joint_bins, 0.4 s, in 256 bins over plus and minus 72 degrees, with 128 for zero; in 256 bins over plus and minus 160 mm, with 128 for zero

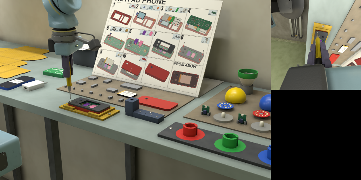R joints 53 23 50 135 -43 41 -101, 392 -63 104, -1 0 -100, 92 40 -1, 12. Torso joints 525. Base. Camera -332 -830 421, 76 56 -34, 59 -81 -2

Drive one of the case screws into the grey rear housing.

135 132 137 128 120 132 98 0 128 128 128 128
